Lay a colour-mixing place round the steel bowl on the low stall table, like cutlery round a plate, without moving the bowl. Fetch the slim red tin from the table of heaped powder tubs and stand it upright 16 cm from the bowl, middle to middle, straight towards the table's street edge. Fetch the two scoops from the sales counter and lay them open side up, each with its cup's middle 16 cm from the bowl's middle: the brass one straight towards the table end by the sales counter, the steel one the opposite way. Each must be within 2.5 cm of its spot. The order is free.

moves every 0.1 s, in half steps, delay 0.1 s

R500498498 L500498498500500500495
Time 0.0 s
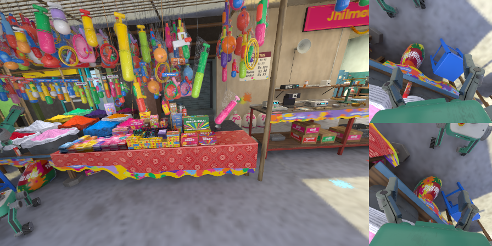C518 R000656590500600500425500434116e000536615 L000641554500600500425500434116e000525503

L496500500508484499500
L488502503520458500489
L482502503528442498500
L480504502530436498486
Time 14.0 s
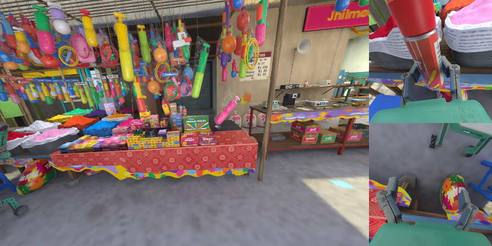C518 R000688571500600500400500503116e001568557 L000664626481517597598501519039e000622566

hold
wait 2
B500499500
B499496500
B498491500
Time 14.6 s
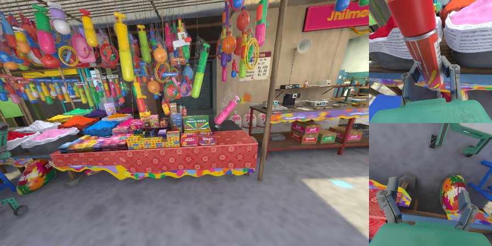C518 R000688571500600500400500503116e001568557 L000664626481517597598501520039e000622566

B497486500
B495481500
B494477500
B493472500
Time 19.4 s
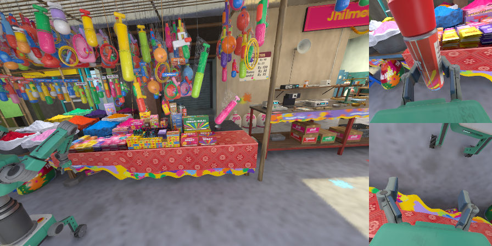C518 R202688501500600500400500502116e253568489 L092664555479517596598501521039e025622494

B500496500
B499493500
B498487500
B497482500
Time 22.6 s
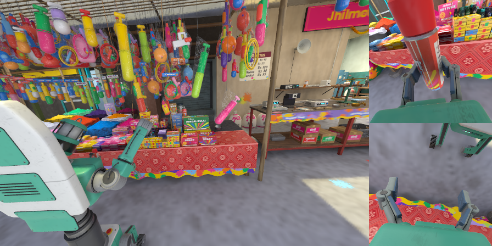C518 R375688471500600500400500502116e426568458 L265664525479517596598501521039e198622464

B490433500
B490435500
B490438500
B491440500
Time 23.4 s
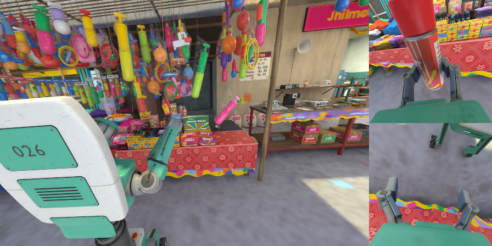C518 R427688462500600500400500502116e478568449 L317664516479517596598501521039e250622455

B494459500
B495463500
B495468500
B495473500
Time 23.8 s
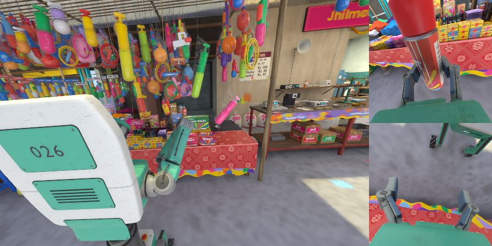C518 R445688459500600500400500502116e496568446 L335664513479517596598501521039e268622452

B496477500
B497481500
B498486500
B499492500
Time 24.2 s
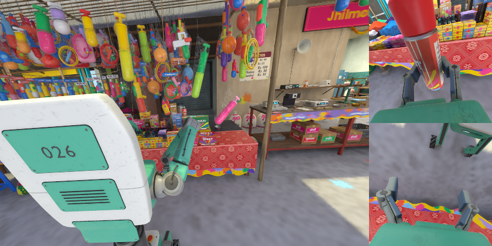C518 R455688457500600500400500502116e506568444 L345664511479517596598501521039e278622450

B500497500
hold
hold
hold
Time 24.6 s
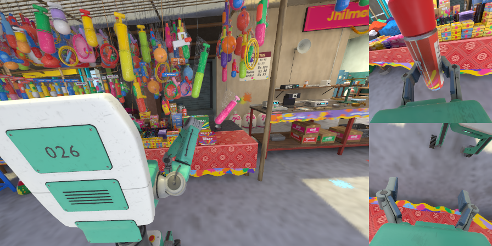C518 R457688457500600500400500502116e508568444 L347664510479517596598501521039e280622449

hold
L500496498
B499495500
B497485500
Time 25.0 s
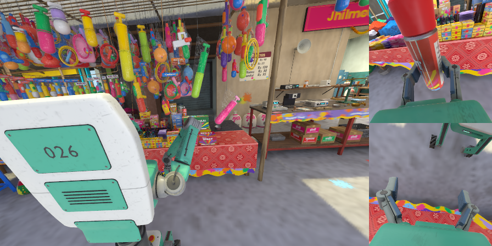C518 R457688457500600500400500502116e508568444 L347664510479517596598501521039e280622449

B495473500
B493461500
B491451500
B489443499
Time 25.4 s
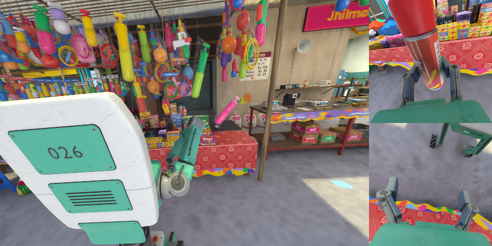C518 R466688455501600500400501502116e519568441 L355664508480517596598500521039e290622448

B488438499
B487435499
B487434500
B487435500
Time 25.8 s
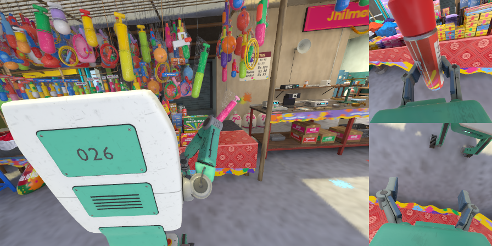C518 R492688449500600500400500502116e544568436 L382664503480517596598501521039e316622443

B488438499
B489443499
B490450499
B492459500
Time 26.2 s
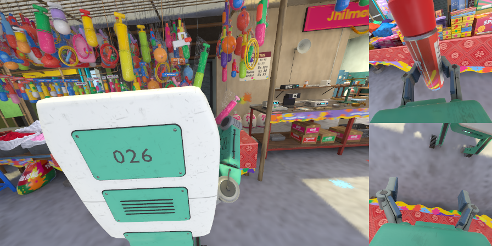C518 R518688443500600500400500503116e569568430 L409664498480517596598501521039e341622437

B494470500
B496482500
B499493499
B500495499
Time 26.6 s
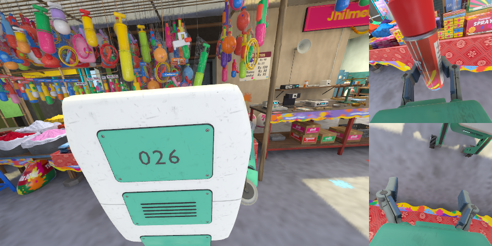C518 R532688440499600500400499503116e582568427 L423664494479517596598501521039e354623433

B500488499
B500478500
B501469499
B501461499
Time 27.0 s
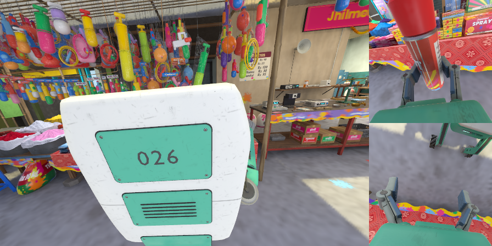C518 R535688440501600500400501503116e587568427 L425665494480517596598500520039e359622434

B501455498
B501450498
B501444498
B501439498
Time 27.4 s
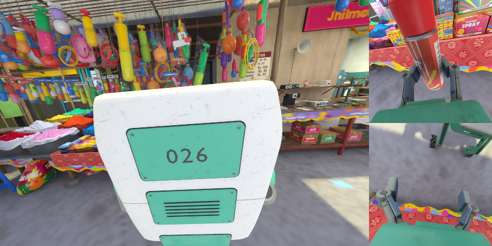C518 R555688440500600500400500503116e607568426 L445664495480517597598501520039e379622435

B501435497
B501431497
B501428497
B501426497
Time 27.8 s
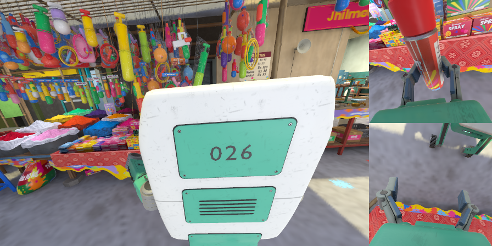C518 R582688439500600500400500504116e634568425 L473664495481517597598501519039e406622435

B501425497
B501426497
B501428497
B501430497
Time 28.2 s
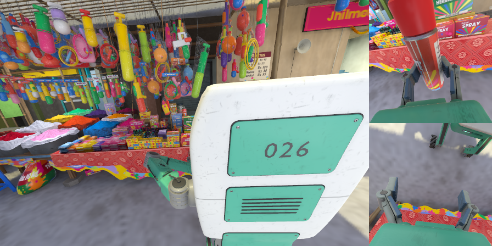C518 R614688438500600500400500505116e665568423 L506664494482517597598501518039e438622435

B501433497
B501437497
B501442498
B501448498
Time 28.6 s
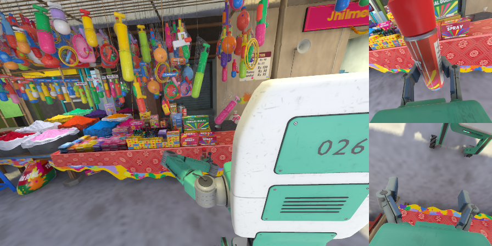C518 R643688436500600500400500506116e694568421 L535664494483517597598501517039e466623435

B501454498
B500461498
B500469499
B500477499
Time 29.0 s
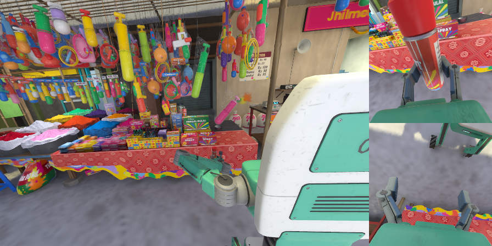C518 R664688435499600500400500506116e714568420 L556664493483517597599501517039e486623435

B501485499
hold
B503494499
B508485496
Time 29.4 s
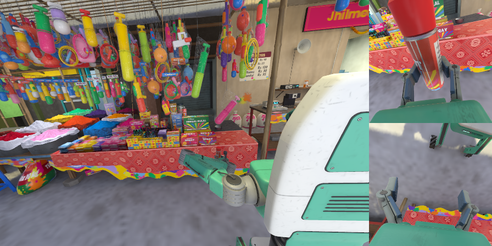C518 R671688435500600500400500506116e721568420 L563664493483517597599501517039e493623435

B515472493
B521461489
B526452487
B529446485
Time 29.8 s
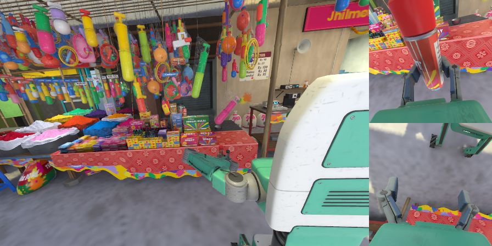C518 R681688439501600500400501508116e733568422 L574665499486517597599500514039e506622443

B531443484
B531443484
B530447485
B527452486
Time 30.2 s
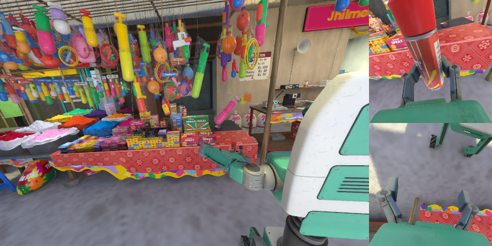C518 R711688446500600500401500513116e761568427 L607664512490517598599501510039e535622458

B523460488
B517469491
B511480494
B506491497
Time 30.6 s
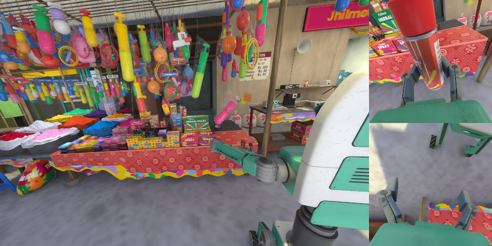C518 R732689452499600500401499516116e781568431 L631664520493517598600501507039e556623469

B508496497
B518494495
B531487492
B543482488
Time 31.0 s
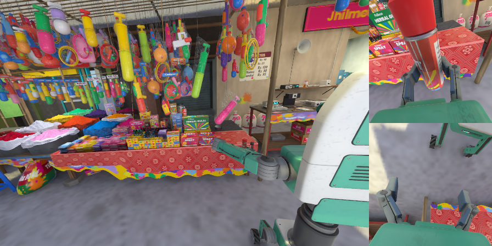C518 R735688453500600500401500517116e784568434 L634664523494517598600500506039e560623474

B552478486
B557476484
B560476483
B560477483
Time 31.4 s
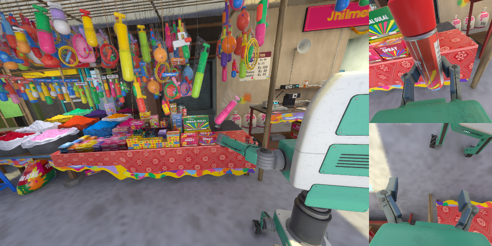C518 R751688471500600500402500521116e800568448 L654664544498517598600501502039e577622497

B556479485
B549481487
B540484489
B529489491
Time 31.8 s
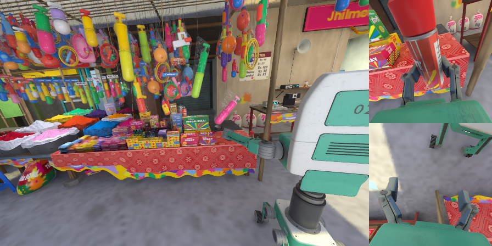C518 R769688488500600500403500526116e816568463 L675664567503517598600501497039e595622523

B516494495
B508499498
B510503499
B520506498
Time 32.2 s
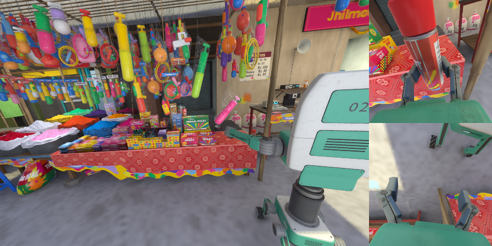C518 R776688494499600500404500527116e822568469 L683664574504517598600501496039e602622532

B533509497
B544512496
B552515495
B558517494
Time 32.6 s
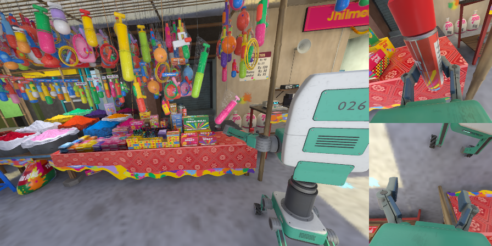C518 R776688507500600500404500528116e822568481 L684664587505517598600501495039e603623546

B563519494
B566519494
B566519493
B564518493
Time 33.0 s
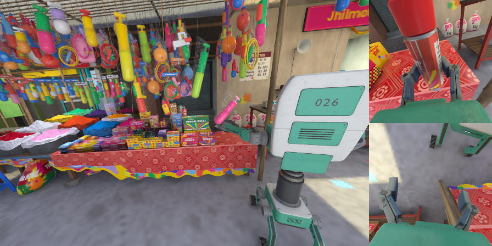C518 R777688532500600500405500530116e823568505 L686664614507517598600501493039e605622574

B559517494
B552515495
B544512496
B534509497
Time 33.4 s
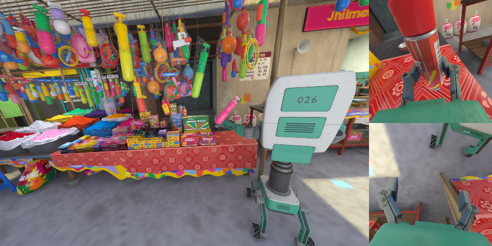C518 R778688554500600500405500531116e824568529 L689664638508517598600501491039e608622601

B523506498
B511503499
hold
hold
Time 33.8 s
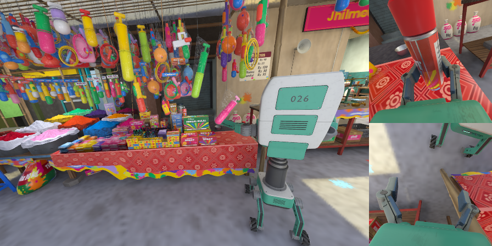C518 R780688567500600500405500532116e825568539 L691664652509517598600501491039e609622613

hold
hold
hold
hold
